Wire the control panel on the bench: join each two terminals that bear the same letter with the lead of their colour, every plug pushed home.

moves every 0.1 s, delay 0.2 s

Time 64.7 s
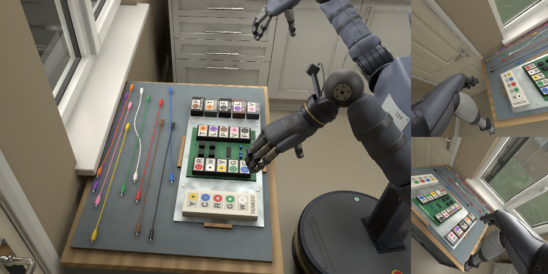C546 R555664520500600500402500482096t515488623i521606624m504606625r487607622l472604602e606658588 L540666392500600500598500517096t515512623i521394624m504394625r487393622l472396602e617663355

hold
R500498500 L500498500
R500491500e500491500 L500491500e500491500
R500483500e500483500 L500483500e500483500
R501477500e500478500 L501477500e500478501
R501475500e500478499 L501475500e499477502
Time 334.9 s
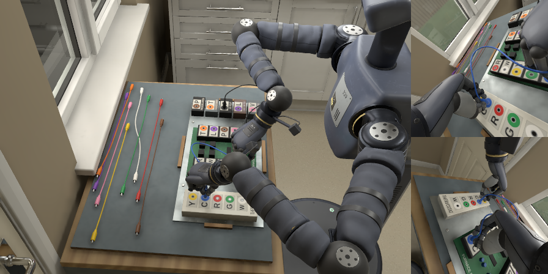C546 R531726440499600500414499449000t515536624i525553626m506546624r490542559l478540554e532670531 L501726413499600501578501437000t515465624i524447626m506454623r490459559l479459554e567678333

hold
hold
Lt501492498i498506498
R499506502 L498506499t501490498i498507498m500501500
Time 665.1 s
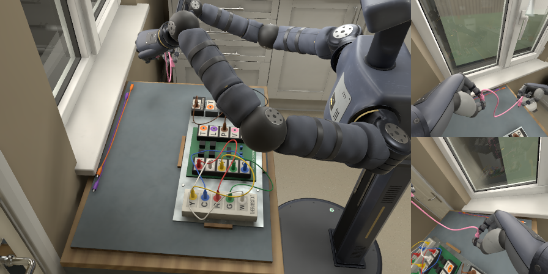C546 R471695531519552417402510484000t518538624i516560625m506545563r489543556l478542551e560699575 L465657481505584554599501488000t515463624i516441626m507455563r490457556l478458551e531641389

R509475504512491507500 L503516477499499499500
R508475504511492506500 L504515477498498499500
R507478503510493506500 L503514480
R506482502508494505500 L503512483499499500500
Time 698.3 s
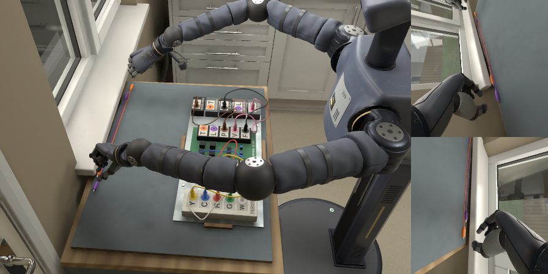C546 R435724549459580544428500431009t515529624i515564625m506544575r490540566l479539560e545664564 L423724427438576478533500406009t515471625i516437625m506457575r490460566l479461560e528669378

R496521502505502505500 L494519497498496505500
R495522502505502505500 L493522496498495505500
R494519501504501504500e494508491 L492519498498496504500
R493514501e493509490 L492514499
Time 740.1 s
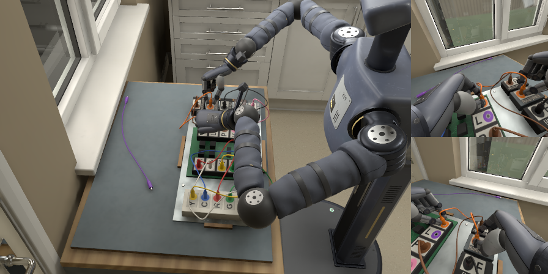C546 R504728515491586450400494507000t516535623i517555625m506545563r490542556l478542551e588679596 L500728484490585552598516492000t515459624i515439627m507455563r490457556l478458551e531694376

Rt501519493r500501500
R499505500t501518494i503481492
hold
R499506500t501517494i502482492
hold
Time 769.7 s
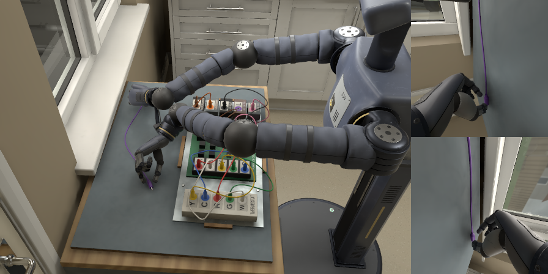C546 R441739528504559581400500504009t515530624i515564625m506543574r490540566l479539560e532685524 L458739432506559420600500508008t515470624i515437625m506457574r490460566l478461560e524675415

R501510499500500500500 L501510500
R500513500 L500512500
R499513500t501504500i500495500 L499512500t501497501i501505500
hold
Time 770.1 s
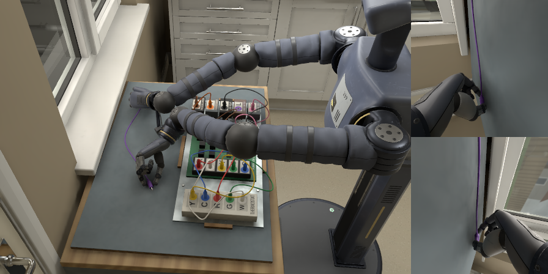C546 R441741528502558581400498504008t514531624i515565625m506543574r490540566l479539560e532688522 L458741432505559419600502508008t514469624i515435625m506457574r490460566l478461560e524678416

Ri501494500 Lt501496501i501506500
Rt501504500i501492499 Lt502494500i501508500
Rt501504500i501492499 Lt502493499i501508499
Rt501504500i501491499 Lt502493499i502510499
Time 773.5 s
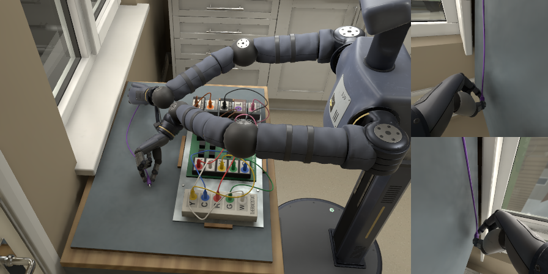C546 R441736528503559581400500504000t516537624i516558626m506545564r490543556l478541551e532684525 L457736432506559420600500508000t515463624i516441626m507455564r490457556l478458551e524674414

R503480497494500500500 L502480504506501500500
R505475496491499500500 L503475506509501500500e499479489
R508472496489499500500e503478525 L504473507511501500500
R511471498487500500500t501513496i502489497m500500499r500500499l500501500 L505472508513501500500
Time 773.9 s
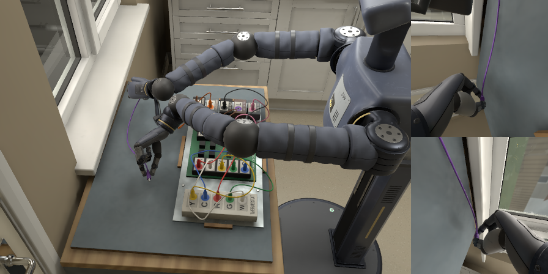C546 R442729526503564576400500503000t516537624i516558626m506545564r490543556l478541551e532680529 L458729434506565424600499507000t515463624i516441626m507455564r490457556l478458551e523670411

R513472498485500500500 L507473508515501500500
R514474498484499499500 L508473508516501500500
R514474498484499499500t501514495i502485495 L508473508516501500500
R516475498484499499500t501516494i502483494 L508475509515501500500
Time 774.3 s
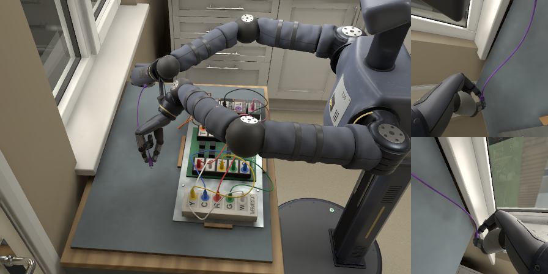C546 R447718525502579562400501502000t515538624i516559627m506545563r490543556l478542551e534671541 L460718438504579439600499505000t515463624i516441626m507455564r490457556l478458551e524661403

R518477499484499499500t501510496i502488496 L510477509515501499500
R521479500485499500500t501512496e515491529 L512480510516501499500
R525482501485499500500t501514495i502486495 L513482511516501500500
R529485501484499499500t501512496i502488496 L516485511516501500500e505495481
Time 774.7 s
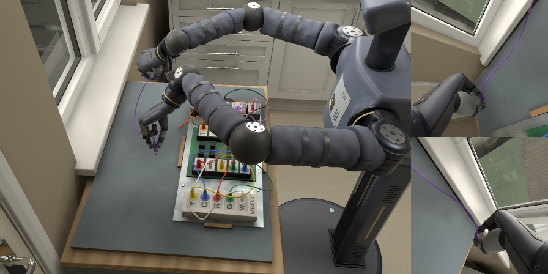C546 R454708523502591541400502500000t515537624i516559626m506545563r490543556l478542551e539667553 L464708443504591459600497503000t515463624i516441626m507455564r490457556l478458551e526656393

R532488502484500499500t501514495i502486495 L518487512516501500500
R533490502484500499500t502517494i503484494 L518489513515501500500
R533491502484499499500t502519493i503482493 L518490513515501500500
R533491503484499499500t502521492i503480493 L518490513516501500500
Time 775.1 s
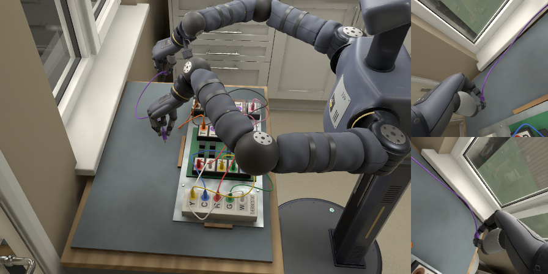C546 R467702523501598519400502498000t515537624i516558626m506545563r490543556l478542551e548666567 L471701449503598482600497500000t515463624i516441626m507455564r490457556l478458551e528655384

R534491502484499499500t503522490i504478491 L519491513516501499500
R536493501484499499500t503522491 L519493514516501499500
R537497501484499499500e534506526 L520497515516502500500
R538502501484499499500t502521492e537506525 L521502517515502500500
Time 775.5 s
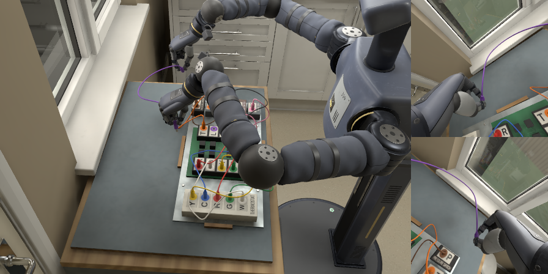C546 R482698523502600495400501496000t515538624i516559626m506545563r490543556l478542551e559669580 L479698456503600505600497498000t515463624i516441626m507455564r490457556l478458551e530657377

R540506500484499499500 L522505519515501500500
R542509499484499499500t503522491 L522508520516501500500t502487496m500499499r500500499
R543510499484499499500 L523510521516501500500e502515492
R543511498485498499500 L523511521515501500500
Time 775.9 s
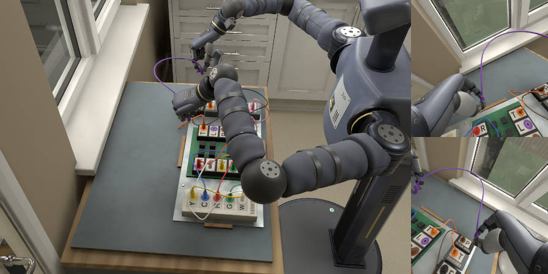C546 R499699522502596472400501495000t515538624i516558626m506545563r490543556l478542551e576672591 L489698464503596528600499496000t515463624i516441626m507455564r490457556l478458551e531662371

R541512498486498499500 L523512520515501500500
R536514497487499499500 L520514518513501499500
R530516495489500500500t503519492i503481493 L517516516510501499500
R522520494493499500500t502513495i502488496 L514520514507501500500
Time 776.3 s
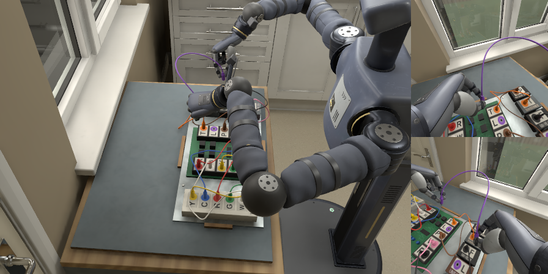C546 R517703520504587452400500492000t515538624i516558626m506545563r490543556l478542551e597674599 L499703474503587549600500494000t514462624i515441626m507454563r490457556l478458551e532670369

R516523493496499499500t502511496i502490497 L512523512504501500500
R511525492 L509525510
R508526491 L507526508e498513508
R507523492t501511496 L506524507
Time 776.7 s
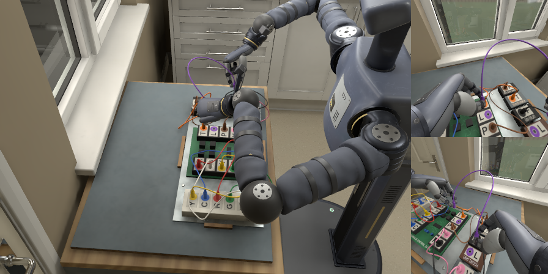C546 R526712517505582443400500492000t515538624i516559627m506545563r490543556l478542551e609674600 L504712480504582557600500492000t514462624i515441626m507454563r490457556l478458551e532679370

R506519493 L505519506
R504514495 L504513504
R503509496 L503509502
R501504498
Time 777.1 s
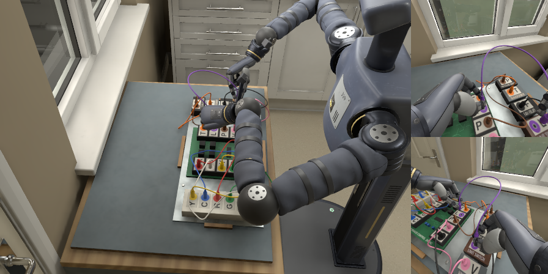C546 R529722514505582443400500492000t515538624i516559627m506545563r490543556l478542551e609675600 L507721483505582557600500492000t514462624i515441626m507454563r490457556l478458551e531684373

Rt501509497i502486495
L500500500
hold
hold
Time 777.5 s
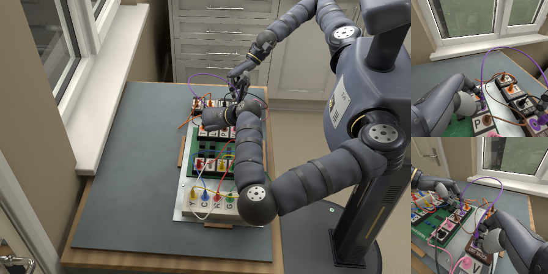C546 R530723513505582443400500492000t515537624i516558626m506545563r490543556l478542551e608676600 L508723484505582557600500492000t514462624i515441626m507454563r490457556l478458551e531686373

hold
hold
hold
hold
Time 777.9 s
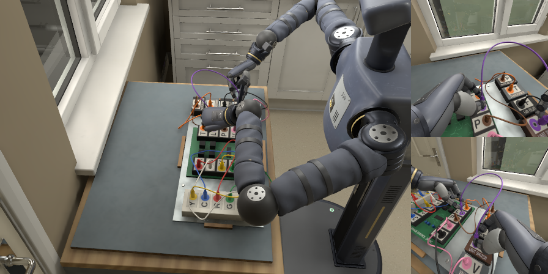C546 R530723513505582443400500492000t515536624i516558626m506545563r490543556l478542551e608676600 L508723484505582557600500492000t514462624i515441626m507454563r490457556l478458551e531686373

hold
hold
hold
R501503500500500503500 L501502499500500506500
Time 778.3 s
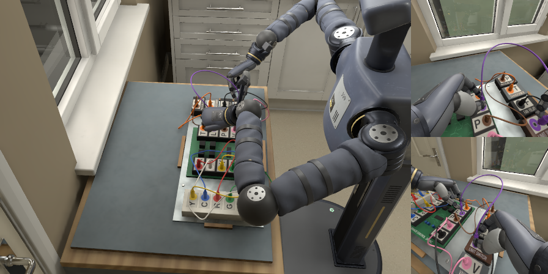C546 R530723513505582443400500492000t515536624i516558626m506545563r490543556l478542551e608676600 L508723484505582557600500492000t514462624i515441626m507454563r490457556l478458551e531686373

R501506500501500505500 L502505499500500511500
R501507500501500505500 L504506500501500511500
R501507499500500504500 L503506500501500510500
R501506499 L502506500
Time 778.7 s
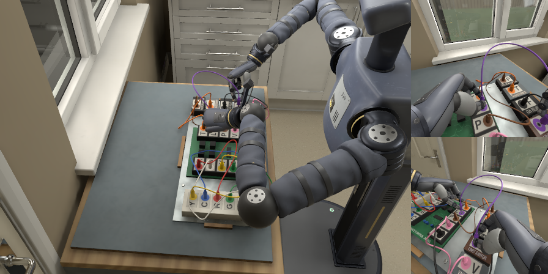C546 R530725513501583444400496492000t515536624i516558626m506545563r490543556l478542551e609676600 L508724484496582557599510492000t514462624i515441626m507454563r490457556l478458551e531688373

R501505500 L501506500500499502500e500502500
R500505500 L500505500
R500504500 L499504500500500500500
Rt501511497
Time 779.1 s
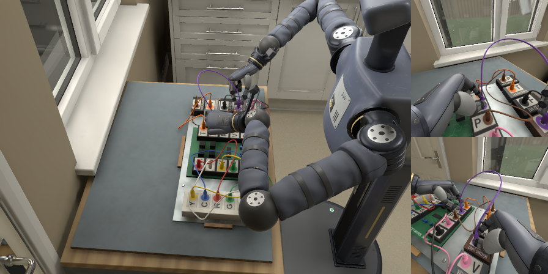C546 R530727513499583444401493492000t515536624i516558626m506545563r490543556l478542551e610676600 L508727484490581557598517493000t515462624i515441626m507454563r490457556l478458551e532692373

Rt501514496i502485495 L500502499t501487495i502512496
Rt501516495i502483494 Lt501485494i502515495
Rt502518493i503481492 Lt502483493i503517494
Rt502520492i504479491 Lt502481492i503519493
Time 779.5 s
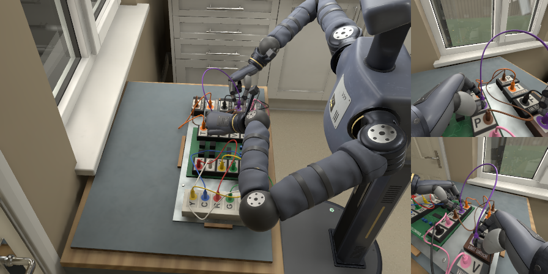C546 R530728513499583444401493492000t515536624i516557626m506545563r490543556l478542551e609676600 L508727484490581557598517493000t515462624i515440626m507454563r490457556l478458551e532692373

Rt502522491i504477490 Lt503479491i504521492
Lt502478491i504523491
hold
Lt502480492i502521492
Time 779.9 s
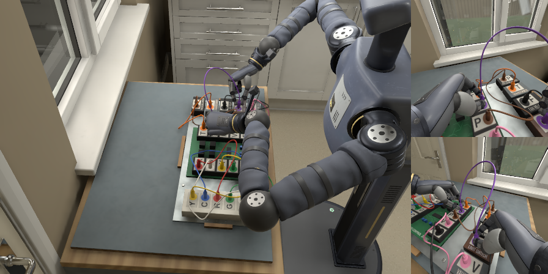C546 R530728513499583444401493492000t515536624i516557626m506545563r490543556l478542551e609676600 L508727484490581557598517493000t515461624i517440627m507454563r490457556l478458551e532692373

Lt503479491i503523491
R500502500 L499502500
R500504500 L500504500t504478491
R500506501 L500506500t504479491
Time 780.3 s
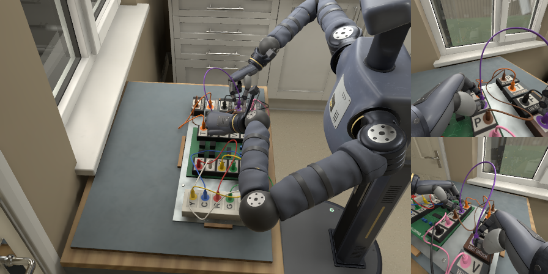C546 R530728513499583444401493492000t515536624i516557626m506545563r490543556l478542551e609676600 L508727484490581557598517493000t514461624i517440627m507454563r490457556l478458551e532692373

R500508501 L500507500
R500508501 L500508500
hold
R500507501 L499506500
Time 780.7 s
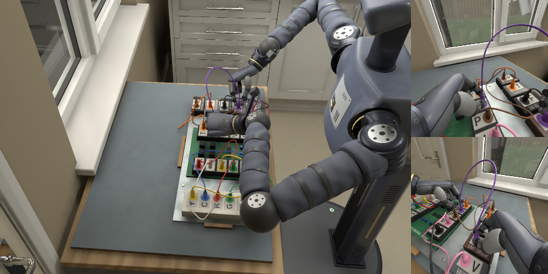C546 R530729513498583444401492492000t515537624i516557626m506545563r490543556l478542551e609676600 L509728483490581558598518493000t515460623i519440627m507454563r490457556l478458551e533693373

hold
hold
hold
hold
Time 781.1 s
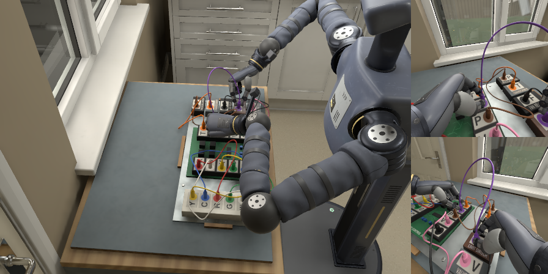C546 R530729513498583444401492492000t515537624i516557626m506545563r490543556l478542551e610677600 L509728483489581558598518493000t515460623i519440627m507454563r490457556l478458551e533693373

hold
Lt504479491i501524490
R500505500t502520492i504479491 L499505501t503487495i500515495
R500503500t501512496i502488495m500500503r500499502l501498502 L499503501t500498499i499503499
R500502501t500499499i500500498m500497506r500498506l501496504 L499501501t499501500i499499500
Rt499493500i499506499m500500507r500498509l501498507 Lt499503500i500498500
R499501500t499493500i499507500m500500505 L499500501t500503500i501497500
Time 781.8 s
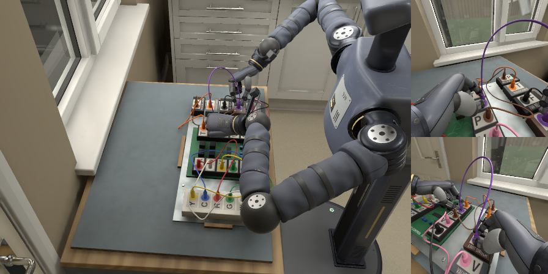C546 R530729513498583444401492492000t515537624i516557626m507545563r490543556l478542551e610677600 L509729483490581558598517493000t515460623i518439627m507454563r490457556l478458551e533693373

Rt500494501i499506501m500500503r500499505l500500503 Lt500506500i500495499m500501502r500501501l500501501
R499499501t500498500i499502500m500500502r500500502l500500502 L500499499t500508501i498497499m500501505r500501502l500500503
R500498505m499500503r500500501 L501498495t500506501i497500499m500500506r500502506l500501504
R500497509t500501500i500499500 L501498490m500500506r500501504l501502506
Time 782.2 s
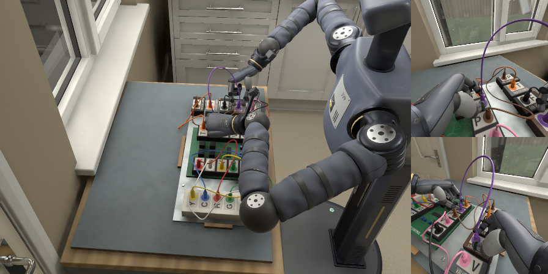C546 R530729514499583444401493492009t515530624i515564625m507544571r490540565l478539558e609677600 L508729484490581557598517493004t515465623i519435627m507455563r490457556l478458551e533693373

R501497513501500500500m500500502 L502497486m500500502r500501506
R501495515502499501500 L503495485498502500500i499501500m500500502r500501505l501500502
R500492511505496501500 L501492489495505501500m500500502r500501503l501500502e501482489
R500490507508494501500 L499490493491508501500r500500502
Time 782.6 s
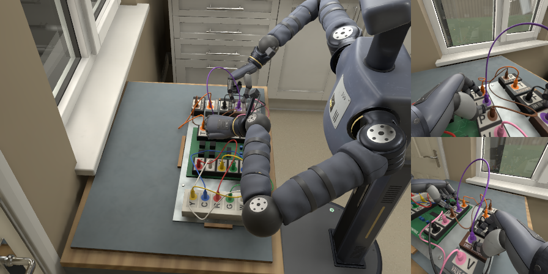C546 R530728517499583444401493492009t515530624i515564625m506543573r490540566l478539559e613675600 L509728480490581557598517493010t515470624i516435626m507455570r490459562l478460557e534692369

R500488504511492502500 L498489495488510501500m499500502
R500487502512491503500 L497488497487511501500
R500486501512491503500 L497488498487511501500m500500502
R500487501513492502500 L497488498487511502500
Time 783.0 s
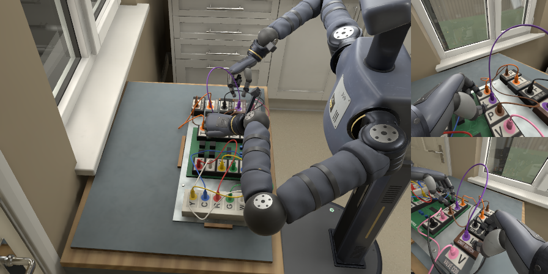C546 R530724521501589454402492483009t515530624i515564625m506543574r490540566l478539559e614673600 L509724476495588548597517480010t515471624i515436626m506456572r490460566l479460559e534683366

R501488501513492502500 L498488498487511502500m500501501
R501487500512491502500 L498488498487512501500e497472509
R500487501512491502500 L498488498487512501500e498471508
R500487501513491503500 L497488498487511502500
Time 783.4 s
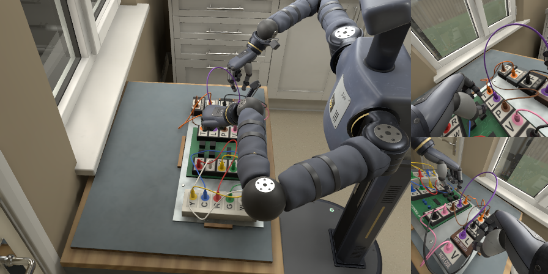C546 R530719523502596472405493469009t515530624i515564625m506543574r490540566l478539559e610674600 L508719474499595530591513461010t515471624i515436626m506456574r490460566l479460559e532671368

R501488501513491503500 L498489498487511501500
R501489501511492502500 L498489498488510501500
R500491501508494501500e489497499 L499492499490508501500
R500494500506496501500e492496500 L499495499493506501500
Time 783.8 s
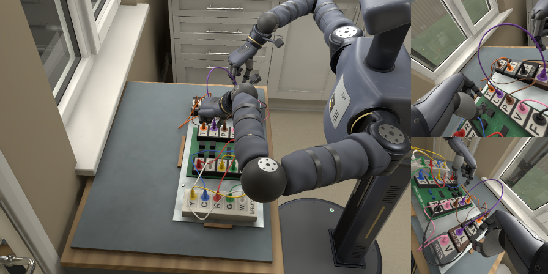C546 R531713524501600491411497455009t515530624i515564625m506543574r490540566l478539559e604675600 L507714472501599511583505444009t515471624i515436626m506457574r490460566l479460559e531660372

hold
hold
hold
Li500499500
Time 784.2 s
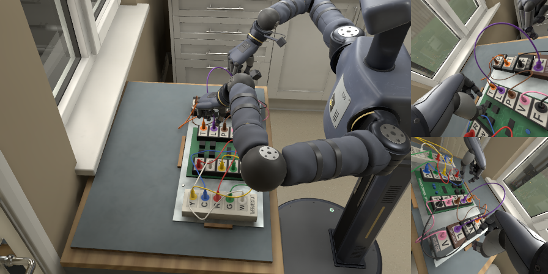C546 R531711524499600500414500449009t515530624i515564625m506543574r490540566l478539559e601674599 L506712471500600500577500437009t515471624i515436626m506457574r490460566l479460559e531656375

Lt500507501i500490501m500500508
Lt500521502i502477502m499494527
Lt500534500i505467500m499463546
Lt501533497i504472497m500440539
Li502482496m501454521
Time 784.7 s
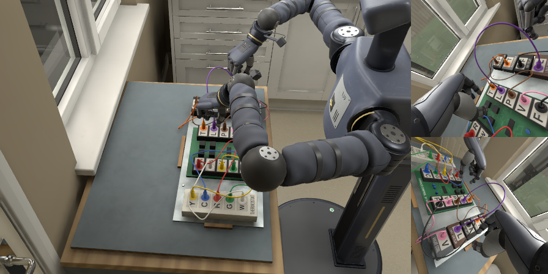C546 R531711524499600500414500449009t515530624i515564625m506543574r490540566l478539559e601674599 L506712471500600500578500437023t515479626i516425627m505457586r490460566l479460559e531656375

Lt500510498i503492498m501474503
Li504494498m501489499
Lm500493499
Lm500496500
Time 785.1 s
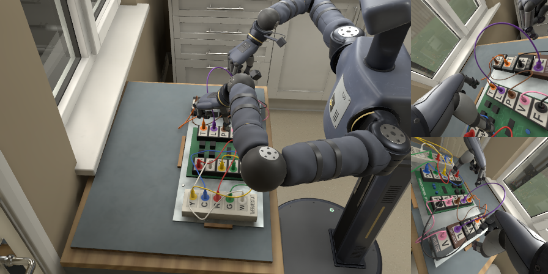C546 R531711524500600500414500449009t515530624i515564625m506543574r490540566l478539559e601674599 L506712471500600500578500437096t515511623i520397625m506401626r490460566l479460559e531656375

Rt500499500i500501500
Rt500492501i500510502m499500508
Rt500478502i502523502m498510530
Rt500466500i505533500m497538547
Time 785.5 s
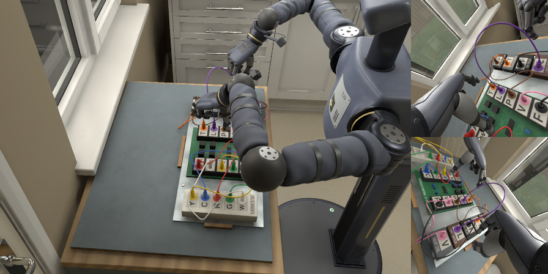C546 R531711524500600500414500449010t515529624i515564625m506543574r490540566l478539559e601674599 L506712471500600500578500437096t515512623i523394624m506393625r490460566l479460559e531656375

Rt500467497i508530497m499551540
Ri507519497m502546518
Rm503529503
Rm502515499
